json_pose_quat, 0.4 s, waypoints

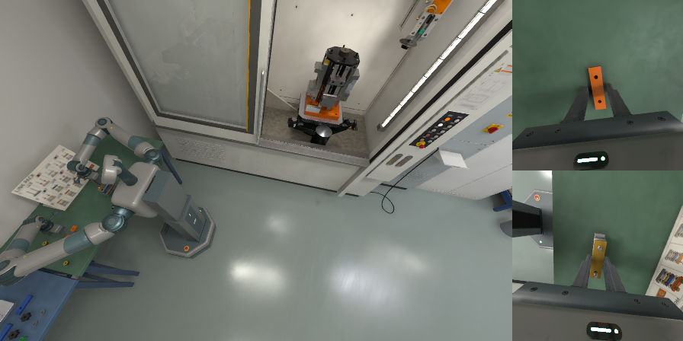R 503 -48 116, 0 0 -100, 100 -1 0, 27. L 580 321 21, 0 0 -100, -100 1 0, 44. Base. Camera -731 395 1460, 5 -52 -85, -98 -18 5
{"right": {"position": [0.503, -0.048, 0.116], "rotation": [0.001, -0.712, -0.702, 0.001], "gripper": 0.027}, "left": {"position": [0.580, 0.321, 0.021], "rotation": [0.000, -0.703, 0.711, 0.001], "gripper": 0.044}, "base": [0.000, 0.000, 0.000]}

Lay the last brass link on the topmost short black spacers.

{"right": {"position": [0.503, -0.048, 0.110], "gripper": 0.046}, "left": {"position": [0.579, 0.321, 0.013], "rotation": [0.000, -0.703, 0.711, 0.000], "gripper": 0.015}}
